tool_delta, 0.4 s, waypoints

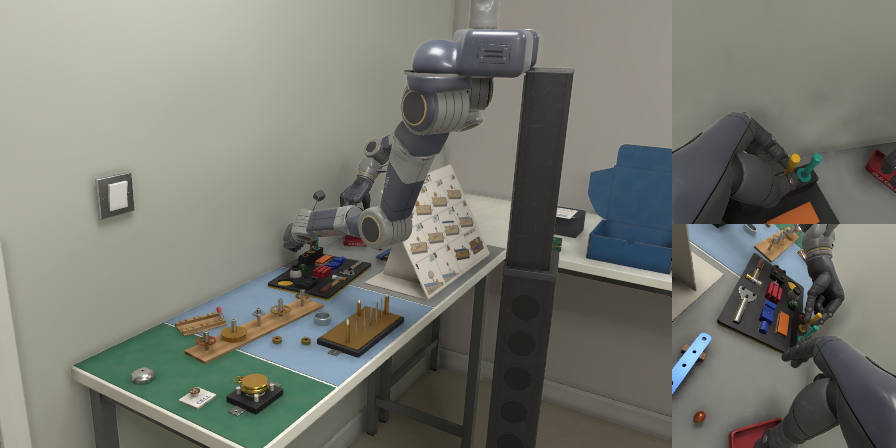R 75 578 1868, 0 100 0, -64 0 -77, 95, tips 15 -8 124, 24 102 125, 6 102 125, -10 40 66, -21 39 59. L -67 598 1734, 43 63 65, 83 1 -56, 0, tips 15 -37 124, 16 -56 125, 7 -45 63, -10 -43 56, -22 -42 51. Base. Camera 666, 0 30 95, 100 -2 0

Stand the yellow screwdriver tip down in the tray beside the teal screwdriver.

R500500500t500500500i500500500m500499500r500500500l500500500 L496500502500500500502t500503500i500497500m500500500r500500500l501501501 B500500500
